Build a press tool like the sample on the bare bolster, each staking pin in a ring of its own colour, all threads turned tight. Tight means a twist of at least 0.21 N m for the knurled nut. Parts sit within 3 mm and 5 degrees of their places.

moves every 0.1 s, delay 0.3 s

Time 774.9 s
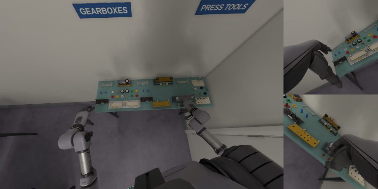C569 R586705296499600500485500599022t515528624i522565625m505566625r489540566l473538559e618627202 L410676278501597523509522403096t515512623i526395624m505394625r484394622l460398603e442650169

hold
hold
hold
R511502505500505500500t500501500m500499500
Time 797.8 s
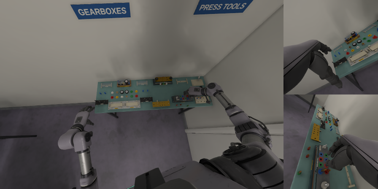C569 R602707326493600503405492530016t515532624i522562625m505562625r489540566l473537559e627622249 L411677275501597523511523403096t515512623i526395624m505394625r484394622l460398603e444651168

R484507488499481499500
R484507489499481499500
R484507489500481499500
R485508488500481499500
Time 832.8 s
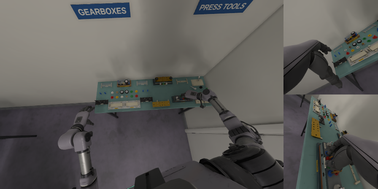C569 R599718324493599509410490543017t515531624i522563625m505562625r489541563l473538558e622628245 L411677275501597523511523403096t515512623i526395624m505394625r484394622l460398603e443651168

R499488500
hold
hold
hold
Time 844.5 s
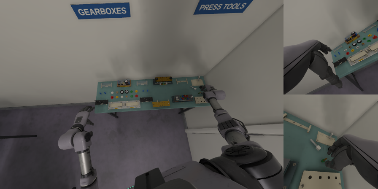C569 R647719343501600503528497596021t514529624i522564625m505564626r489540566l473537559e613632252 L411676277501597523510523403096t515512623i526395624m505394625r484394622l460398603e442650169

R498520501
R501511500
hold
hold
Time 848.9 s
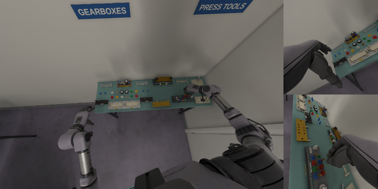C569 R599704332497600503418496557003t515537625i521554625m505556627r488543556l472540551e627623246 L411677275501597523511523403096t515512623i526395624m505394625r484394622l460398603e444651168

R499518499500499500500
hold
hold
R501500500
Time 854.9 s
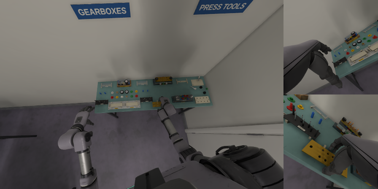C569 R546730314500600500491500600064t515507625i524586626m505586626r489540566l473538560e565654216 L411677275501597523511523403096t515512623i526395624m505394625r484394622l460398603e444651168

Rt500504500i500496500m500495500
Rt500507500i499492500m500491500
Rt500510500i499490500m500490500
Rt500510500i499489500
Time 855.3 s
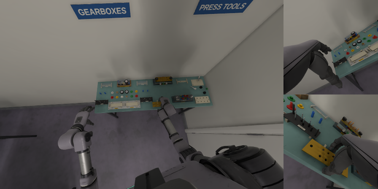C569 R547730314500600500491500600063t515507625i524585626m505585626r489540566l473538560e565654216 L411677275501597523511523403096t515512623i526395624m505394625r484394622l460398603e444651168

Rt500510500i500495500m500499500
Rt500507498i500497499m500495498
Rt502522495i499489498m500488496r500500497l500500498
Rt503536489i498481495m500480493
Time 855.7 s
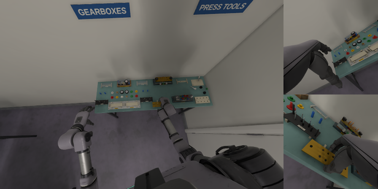C569 R547730315500600500491500600047t515515625i523576626m505577626r489540566l473538560e565654216 L411677275501597523511523403096t515512623i526395624m505394625r484394622l460398603e443651168

Rt504539487i498479495m500480493r500500497l500500497
Rt504541486i498477494m500477492r500500497
Rl500500498
Rr500500497l500500498
Rm500478493r500501497l500500498
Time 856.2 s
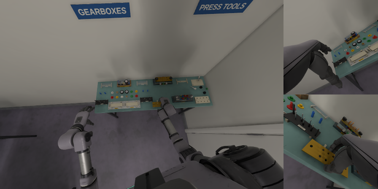C569 R546729314500600500492500600044t515517624i523575625m505575625r489540563l473538557e564653216 L411676277501597523510523403096t515512623i526395624m505394625r484394622l460398603e442650169

hold
R500497500t504539487i498479495m500479493r500501497l500501498
R500485500t504538488i498480495l500501498
R501470501t504537488m500480493r500501498l500501498
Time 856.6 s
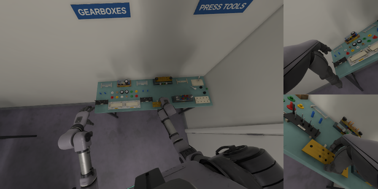C569 R547730314500600500491500600044t515517625i523575625m505575625r488541559l473538555e565654216 L411677275501597523511523403096t515512623i526395624m505394625r484394622l460398603e443651168

R507456503t504536489i498481496m500481494r500501499l500501498
R516450505t504535490
R533459509499500500500l500501499
R546475512
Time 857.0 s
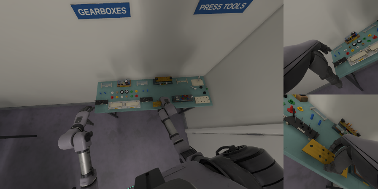C569 R547724314500600500492500600044t515516625i523575625m505575625r488542556l473539552e564652214 L411676277501597523510523403096t515512623i526395624m505394625r484394622l460398603e442650169

R557487514t503533490i499482496m500482494
R559492515500501500500t503533491
R557495515t503532491i499483496
R557495515t504534490i499482496
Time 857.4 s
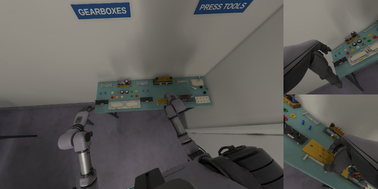C569 R558709317500600500492500600044t515516625i523575626m505575626r488543556l472540551e578651214 L411676277501597523510523403096t515512623i526395624m505394625r484394622l460398603e442650169

R557495515
R556496514t504536489i499481495m500481493
R544500511
R529504507500501499500
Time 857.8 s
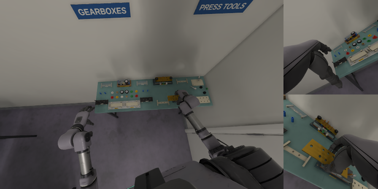C569 R582706323499600500493500600044t515516624i523575626m505575626r488543556l472540551e604642222 L411676277501597523510523403096t515512623i526395624m505394625r484394622l460398603e442650169

R514504503
hold
R501499501501500500500t503537488
hold
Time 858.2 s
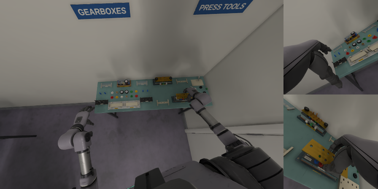C569 R600707328500600499492501600044t515516625i523575625m505575625r488543556l472540551e619634228 L411677275501597523511523403096t515512623i526395624m505394625r484394622l460398603e443651168

hold
R499505500t504538488i498481495m500480493
R499511501499499499500
R498514501
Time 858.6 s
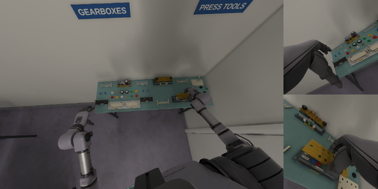C569 R601707328500600500494500600044t515516624i523575625m505575625r488543556l472540551e618633228 L411676277501597523510523403096t515512623i526395624m505394625r484394622l460398603e442650169

R499511501
R500507500
hold
hold
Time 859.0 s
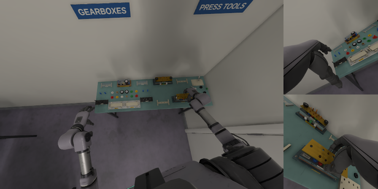C569 R601711328500600499493501600044t515516624i523575625m505575625r488543556l472540551e615635228 L411676277501597523510523403096t515512623i526395624m505394625r484394622l460398603e442650169

hold
hold
R501502500
R501506500501500501500t504537489m500481494
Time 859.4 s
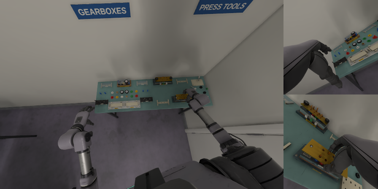C569 R601713328501600499493501600044t515516624i523575625m505575625r488543556l472540551e613636228 L411676277501597523510523403096t515512623i526395624m505394625r484394622l460398603e442650169

R500508500
R500507500500500500500
R500504501
hold
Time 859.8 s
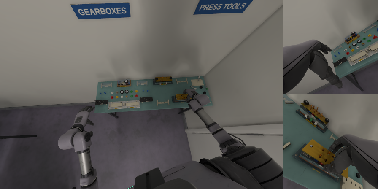C569 R601714328500600500493500600044t515516624i523575625m505575625r488543556l472540551e613637228 L411676277501597523510523403096t515512623i526395624m505394625r484394622l460398603e442650169

hold
hold
hold
hold
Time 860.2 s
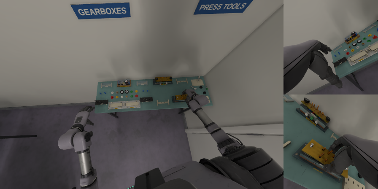C569 R601716328500600500493500600044t515516624i523575625m505575626r488543556l472540551e611638229 L411676277501597523510523403096t515512623i526395624m505394625r484394622l460398603e442650169

R500498501
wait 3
R501500500t502519497i499491499m500490498
Rt499500500i500499500m500499500
Rt500499500i500501500m500501500
R500499500
Rt500501500i500501500m500501500
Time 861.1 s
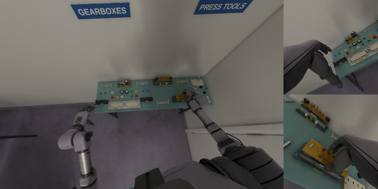C569 R601716328500600500493500600044t515516625i523575625m505575626r488543556l472540551e611638229 L411676277501597523510523403096t515512623i526395624m505394625r484394622l460398603e442650169

Rt500500499i500501500m500501500
Rt500496500i500505500m500505500
Rt500494500i501508500m500507500r500498505l500499504
Rt500496500i501506500m500505499r500499505
Rt500499500i500502500r500499505l500499505
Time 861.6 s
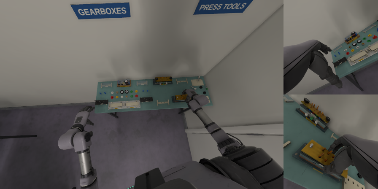C569 R601716328500600500493500600050t515513624i523577626m505577626r488543556l472540551e611638229 L411676277501597523510523403096t515512623i526395624m505394625r484394622l460398603e442650169

R500496500t500502500r500499505l500499504
R500490500r500499505l500499504
R500488500
hold
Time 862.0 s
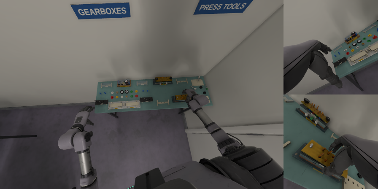C569 R601717329500600500492500600060t515508624i524584626m505583625r489541561l473539556e612639230 L411677275501597523511523403096t515512623i526395624m505394625r484394622l460398603e444651168

hold
hold
hold
R500493500500507500500t500502500i500499500m500498500l500500501
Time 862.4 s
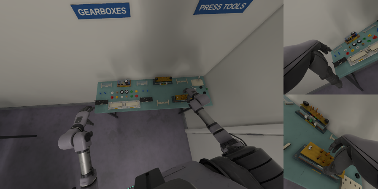C569 R601714329500600500491500600059t515510624i524583626m505583625r489540566l473538559e615637229 L411677275501597523511523403096t515512623i526395624m505394625r484394622l460398603e443651168

R500486500500513500500t500505500i500495500m500495500
R500482500500517500500
R500482501500517500500t500505500i500495500m500495500
R500483501500517500500t500504500i500495500m500495500
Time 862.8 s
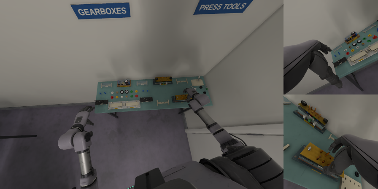C569 R601712329500600500498500600057t515511624i524583626m505582625r489540566l473538559e615637229 L411677275501597523511523403096t515512623i526395624m505394625r484394622l460398603e443651168

R500485500500515500500t500504500
R500491499500510500500t500504500
R500496500t501514497i499492498m500493498r500500498l500500498
Rt500501500i500499500m500499500r500500501l500499500
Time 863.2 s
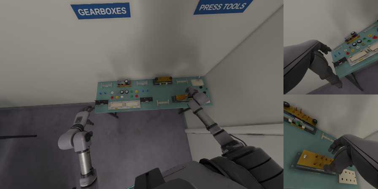C569 R601705329500600500521500598044t515517624i523576626m505575625r489540566l473538560e615637228 L411677275501597523511523403096t515512623i526395624m505394625r484394622l460398603e443651168

Rm500502500r500500501
Rm500504501l500500501
hold
Ri500501500
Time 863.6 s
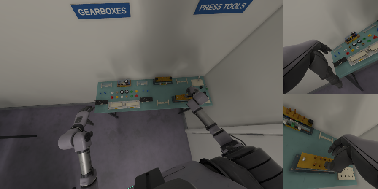C569 R601703329500600500527500596033t515524624i523572625m505572625r489540566l473537559e614637228 L411677275501597523511523403096t515512623i526395624m505394625r484394622l460398603e443651168

R499501499
hold
hold
hold
B501499499
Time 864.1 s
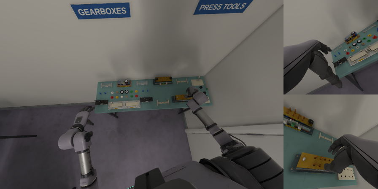C569 R601703329500600500527500596040t515520624i523574626m505574625r489540566l473538560e614637227 L411677275501597523511523403096t515512623i526395624m505394625r484394622l460398603e443651168

B505492493
B514480482
B523467470
B529458462
B532453458
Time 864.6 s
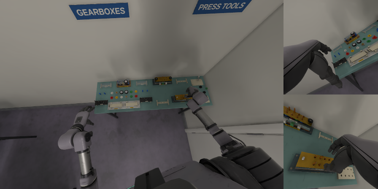C569 R602704329500600500528500596040t515520624i523575626m505574625r489540566l473538560e614637227 L412677276501597523510522403096t515512623i526395624m505394625r484394622l460398603e444651168

B530457461
B525464467
B516477478
hold
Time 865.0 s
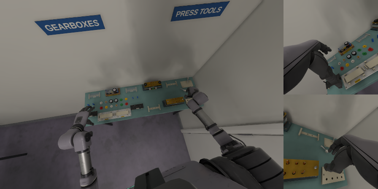C569 R604701331500600500529500596040t515520624i523575626m505574625r489540566l473538560e613636228 L413675281502597523509523403096t515512623i526395624m505394625r484394622l460398603e442649169

hold
hold
hold
hold
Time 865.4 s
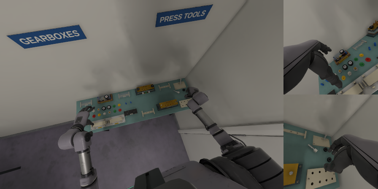C568 R601700331500600500528500596040t515520624i523575626m505575625r489540566l473538560e613634229 L410674279501597523510522403096t515512623i526395624m505394625r484394622l460398603e441648172

hold
R507510505500507500500t500501500i500499500
R515519510500513500500t500502500
R520526514500518500500t501508498i500495499m500497499r500500499l500500499
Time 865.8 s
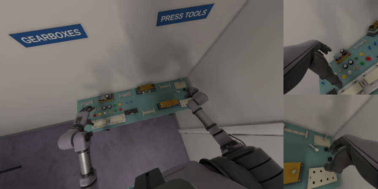C569 R599703327500600500528500596040t515520624i523575626m505575625r489540566l473538560e612637225 L409677274501597523511523403096t515512623i526395624m505394625r484394622l460398603e441651167

R523529515500520500500t500501500i500498500m500499500r500499500
R524530515500521499500t500503500i500498500m500499500r500499500
R524530515500521499500t499497501i500501500m500499501r500500501
R521527514500519499500l500500501
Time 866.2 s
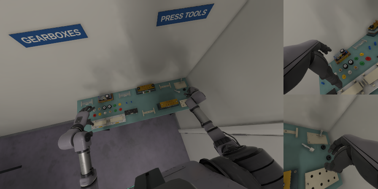C569 R614709331499600500546501589033t516524624i523571625m505573625r489540566l473538559e615639229 L417675275501597523510523403096t515512623i526395624m505394625r484394622l460398603e449649168

R518522511501516499500t500498500m500499500
R511514507501510499500
hold
Rr500500499
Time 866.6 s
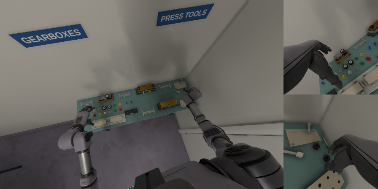C569 R623721337499600499568501573035t515522624i523572625m505572626r489540567l473538559e605643240 L417675275501597523510523403096t515512623i526395624m505394625r484394622l460398603e449649168

hold
hold
hold
R501507500
R501514500
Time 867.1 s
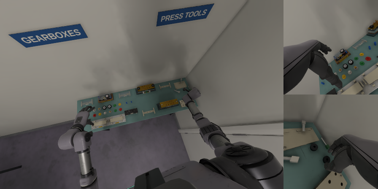C569 R625723338500600500573500569035t515522624i523572625m505572625r489540566l473538560e601644245 L417675275501597523510523403096t515512623i526395624m505394625r484394622l460398603e448649168

R500515500499500501500
R500511500
R500506501500500500500
R500503500
